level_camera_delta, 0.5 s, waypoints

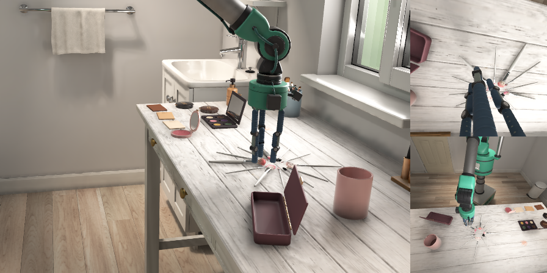R 171 465 1307, -1 100 0, -92 -1 38, 41. Camera 529, 1 30 95, 100 -4 0

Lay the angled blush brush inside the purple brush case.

R501551500500501499500
